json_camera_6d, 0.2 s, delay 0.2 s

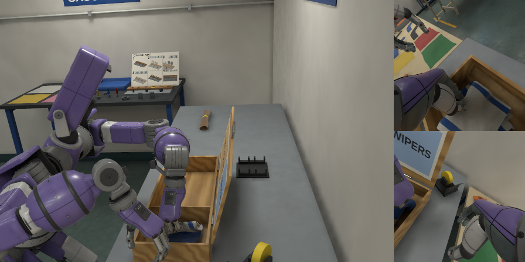R -127 294 901, -13 90 41, 95 23 -20, 59, tips 15 10 124, 21 84 125, 4 84 126, -13 84 122. L -71 291 1115, 17 75 64, 27 -66 70, 0, tips 16 -38 125, 21 -53 126, 5 -50 126, -12 -47 122. Base. Camera 1628, -6 -93 -37
{"right": {"position": [-0.127, 0.294, 0.901], "rotation": [0.275, -0.368, 0.888, 0.952, 0.232, -0.198], "gripper": 0.059, "thumb": [0.015, 0.010, 0.124], "index": [0.021, 0.084, 0.125], "middle": [0.004, 0.084, 0.126], "ring": [-0.013, 0.084, 0.122]}, "left": {"position": [-0.071, 0.291, 1.115], "rotation": [-0.947, -0.056, 0.316, 0.272, -0.664, 0.697], "gripper": 0.000, "thumb": [0.016, -0.038, 0.125], "index": [0.021, -0.053, 0.126], "middle": [0.005, -0.050, 0.126], "ring": [-0.012, -0.047, 0.122]}, "base": [0.000, 0.000, 0.000]}

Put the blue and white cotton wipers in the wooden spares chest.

{"right": {"position": [-0.127, 0.294, 0.901], "rotation": [0.275, -0.368, 0.888, 0.952, 0.232, -0.199], "gripper": 0.059, "thumb": [0.015, 0.009, 0.124], "index": [0.021, 0.084, 0.125], "middle": [0.004, 0.084, 0.126], "ring": [-0.013, 0.084, 0.122]}, "left": {"position": [-0.072, 0.297, 1.116], "rotation": [-0.954, -0.047, 0.297, 0.262, -0.614, 0.744], "gripper": 0.000, "thumb": [0.019, -0.070, 0.109], "index": [0.019, -0.032, 0.117], "middle": [0.005, -0.042, 0.121], "ring": [-0.012, -0.047, 0.122]}, "base": [0.000, 0.000, 0.000]}
